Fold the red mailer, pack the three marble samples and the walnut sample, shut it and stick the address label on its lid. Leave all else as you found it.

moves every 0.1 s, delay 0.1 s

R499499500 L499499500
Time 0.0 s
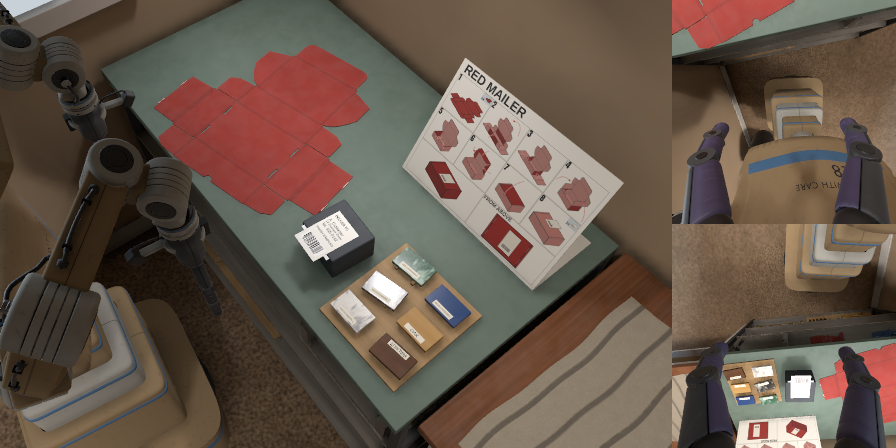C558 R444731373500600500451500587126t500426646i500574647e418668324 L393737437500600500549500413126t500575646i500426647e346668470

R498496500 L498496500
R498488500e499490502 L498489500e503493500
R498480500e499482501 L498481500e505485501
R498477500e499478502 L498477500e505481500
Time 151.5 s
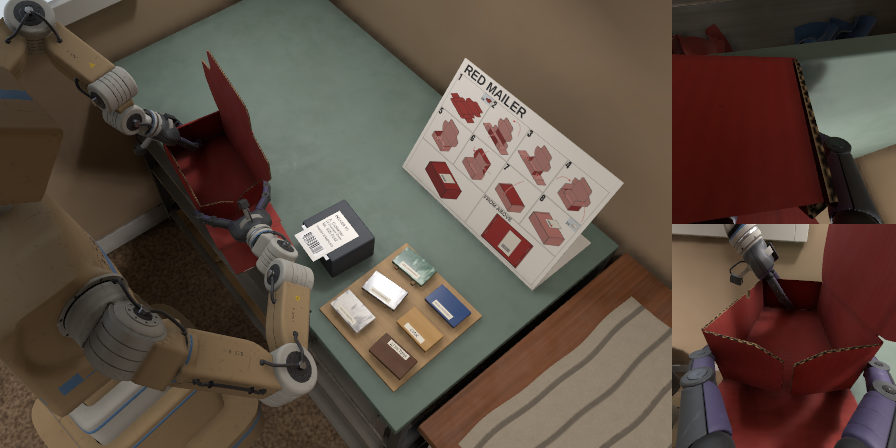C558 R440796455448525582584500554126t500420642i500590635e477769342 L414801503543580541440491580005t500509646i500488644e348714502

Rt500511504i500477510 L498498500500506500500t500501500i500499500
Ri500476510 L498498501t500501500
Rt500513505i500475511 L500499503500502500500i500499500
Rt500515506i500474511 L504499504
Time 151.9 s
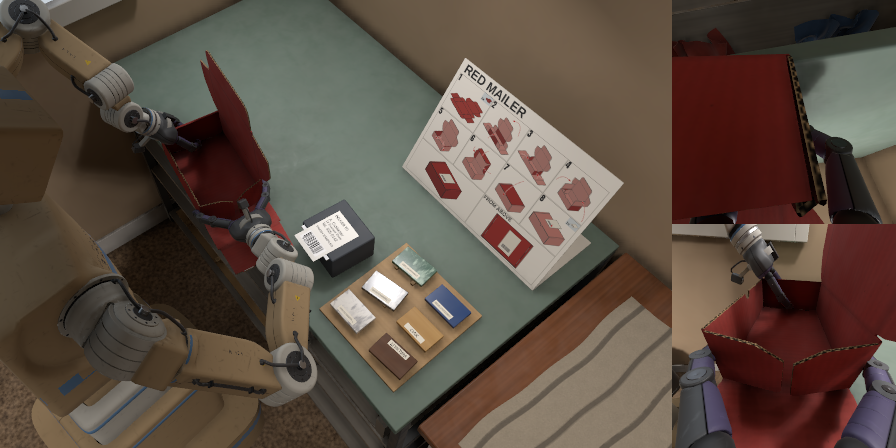C558 R440796455447525581584500554126t500420642i500588636e477769342 L414801503545580538445491583008t500511646i500486644e345714504

L506499504
Rt500517506i500472511 L508499504
L508499505
Rt500519506i500470511 L507498505
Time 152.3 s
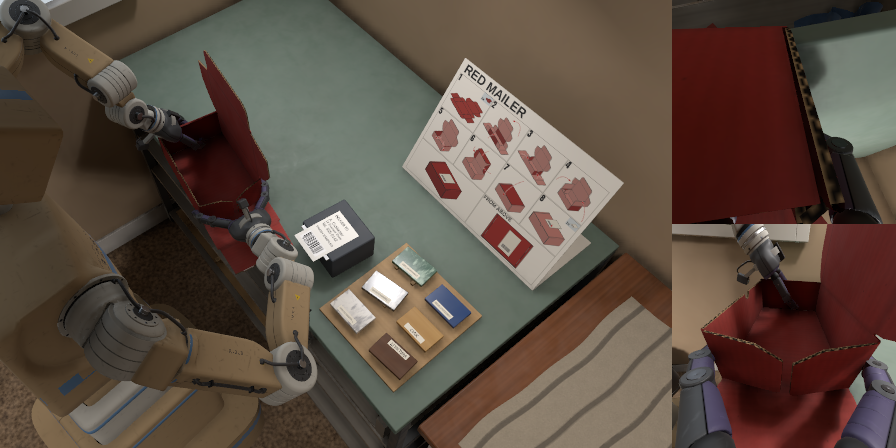C558 R440796455447525581584500555126t500420642i500588637e477769343 L416801505545581538445491583009t500511646i500486644e346714503

Rt500520507i500468512 L505498503i500501499
Rt500521507i500466512
L499499499i500502499
Rt500523507i500464512
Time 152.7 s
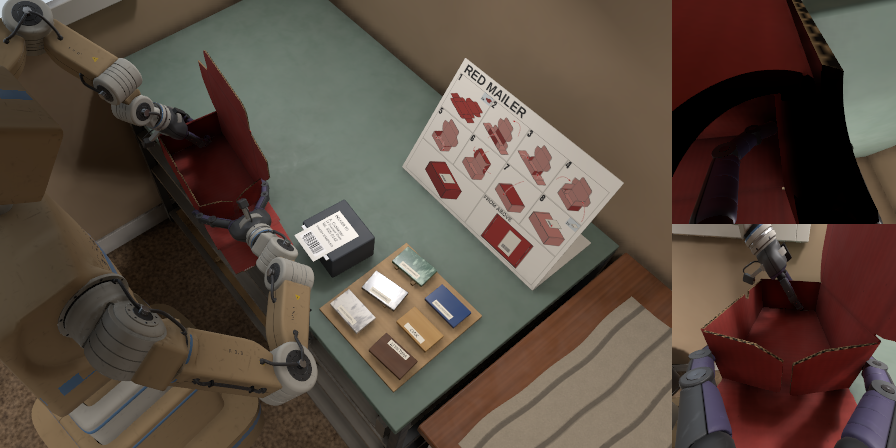C558 R440796455447525581584500555126t500420642i500588637e477769343 L419801506545581538445491583009t500511646i500485644e347715503

Rt500524507i500462512 L498499499
Rt500525507i500461512
Rt500525507i500459512
Rt500526507i500458512
Rt500527508i500456512 Li500502500
Rt500529508i500455512
L498498500i500503500
Rt500531508i500453512
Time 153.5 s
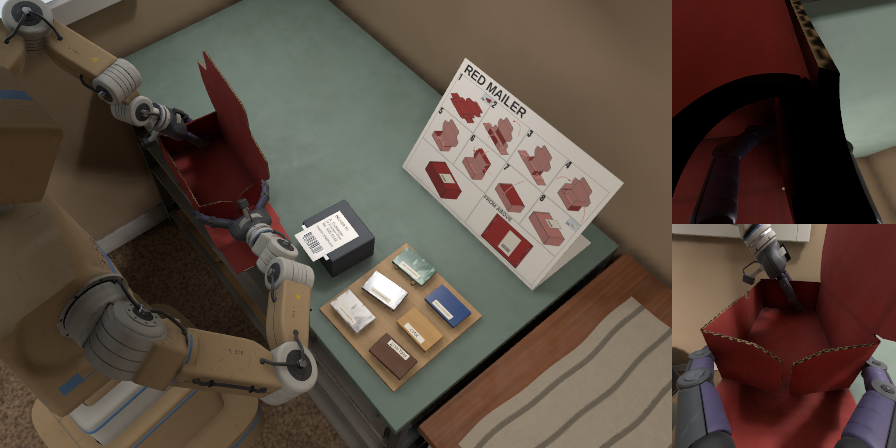C558 R440796455447525581583500555126t500420642i500586637e477769343 L419801506545581538445491583009t500511646i500486644e346715503

L499499500i500503499
hold
hold
L497499498501499498500t500495500i500495502
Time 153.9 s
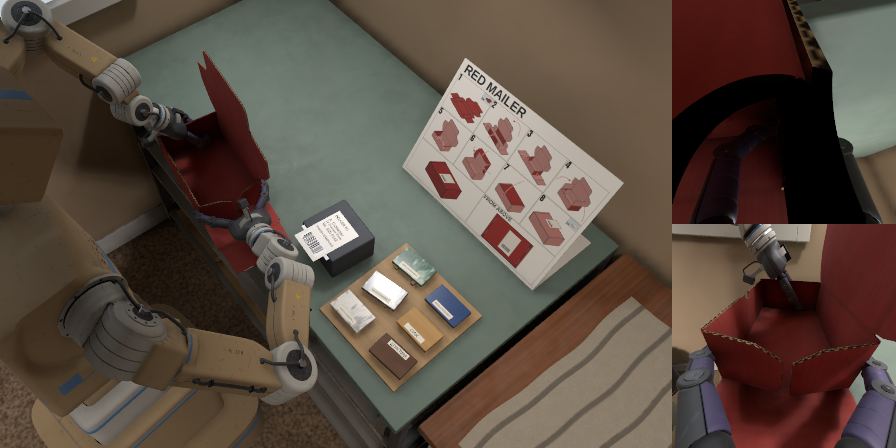C558 R440796455447525581583500555126t500420642i500586637e477769343 L419801506545581538445491583008t500511646i500486644e346715503

L495499497502498497500
L495499497502499497500t500495500
L496499497502500496500t500499499i500504500
L497500497502500496500t500497498i500511497
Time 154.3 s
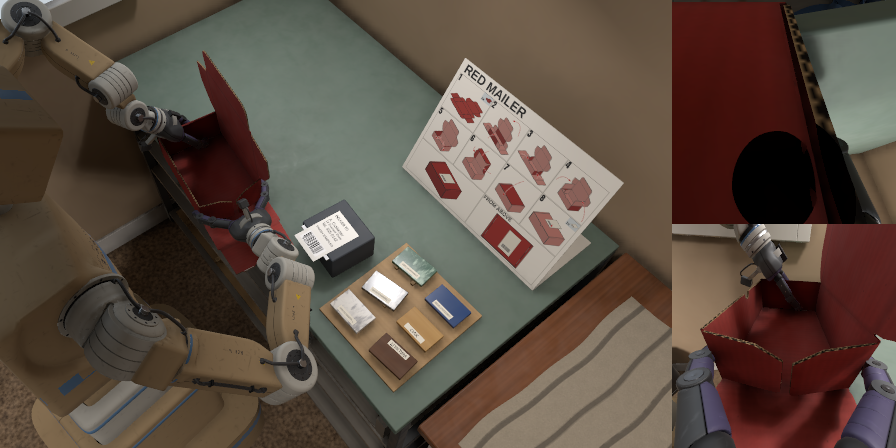C558 R440796455446525581583500555126t500420642i500586637e477769343 L417801506548578541444492582010t500508647i500481646e345716504

L498500498502500497500t500494496i500515495
L499501499502500498500i500512495
L499502499501500498500t500491496i500511496
L499503499501500498500t500492497
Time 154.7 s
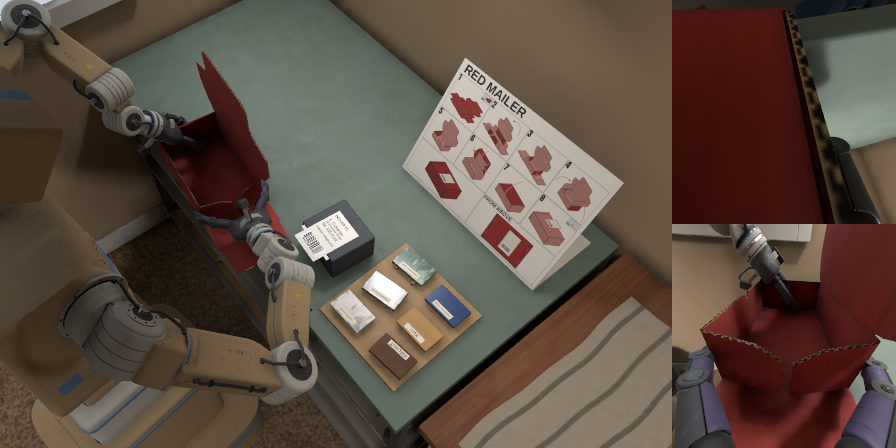C558 R440796455446525581583500556126t500420642i500586637e478769343 L417801505551574543443492582005t500508645i500487645e344718504

R499499500500501501500 L499504499
hold
hold
hold
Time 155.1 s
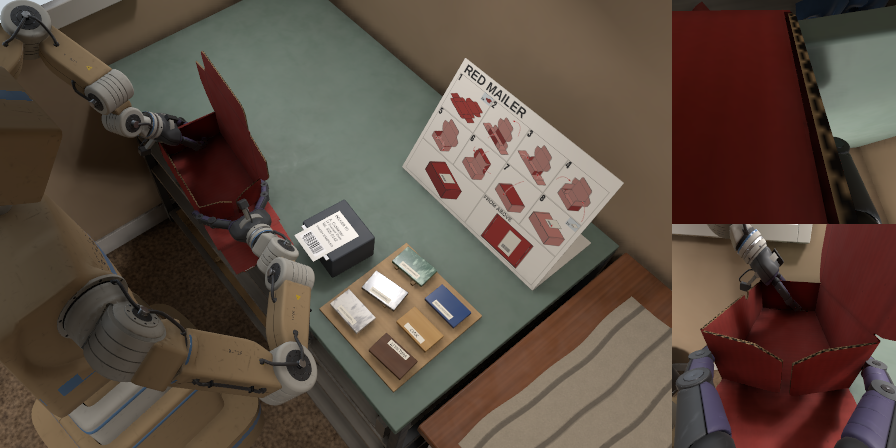C558 R440796455446524581583499556126t500420642i500586637e477769343 L417802505552574543443492582004t500508646i500487645e344718504

L498503499502500497500
L498502499503500496500
L498502499503501496500
L498503499503501495500e494506502
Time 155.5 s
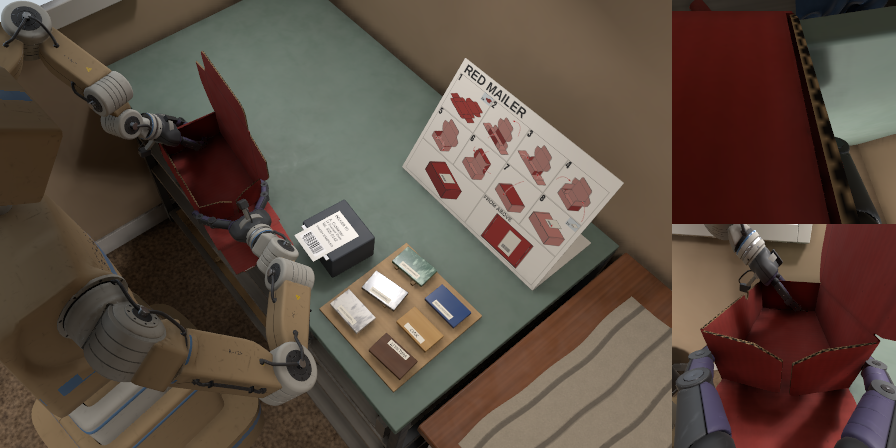C558 R440796455446524581583499555126t500420642i500586637e477769343 L417801505553572545442492581005t500508646i500487645e343719504

L498504499503501494500
L498504499503501494500
hold
hold
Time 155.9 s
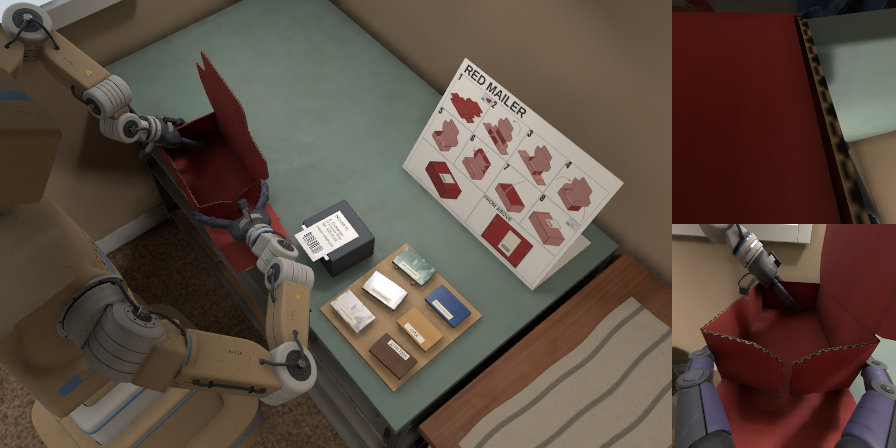C558 R440796455446524581583499555126t500420642i500586637e477769343 L417801505555569547440493580004t500508646i500487645e343720504

R500499500
L497504500503504497500
hold
hold
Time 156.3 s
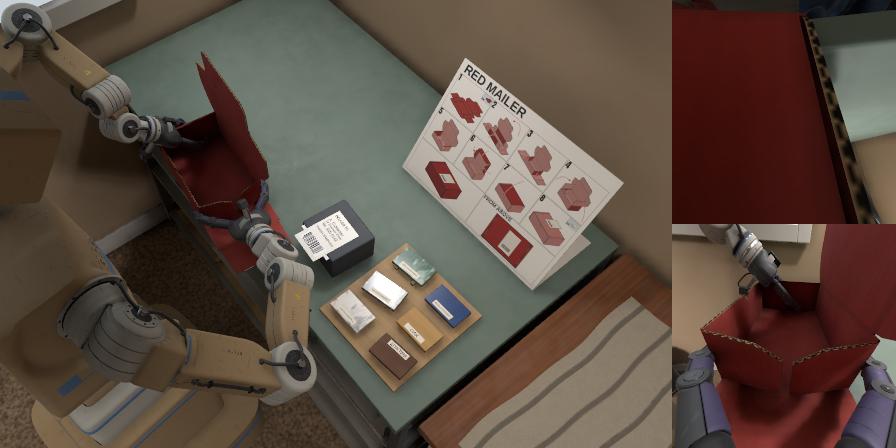C558 R440796455446524581583499555126t500420642i500586637e477769343 L417801505555569547440494580004t500509646i500488645e343720505

L496507500504504497500t500490496i500508497
L496510501505504495500
L495512501506504496500t500489495
L491514502507504498500e488513503
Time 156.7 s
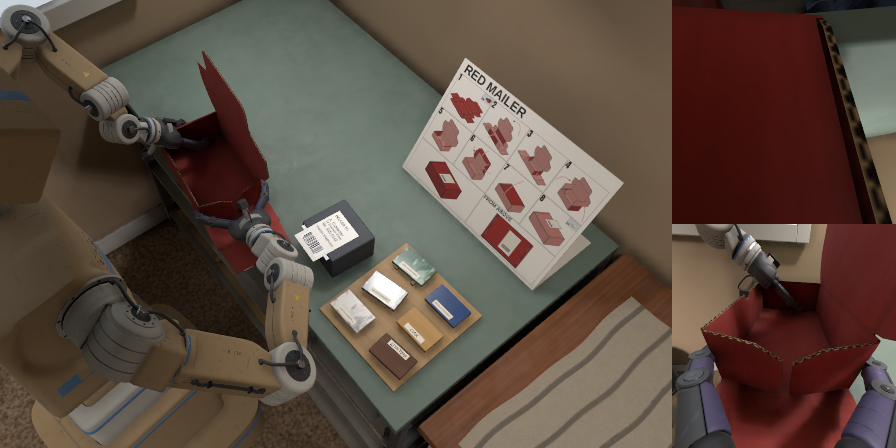C558 R440796455447524581584499555126t500420642i500586637e477769343 L419801505559565547439498580005t500512647i500491644e341722505

L489514502e490509502
hold
hold
hold
L489509500505506508500
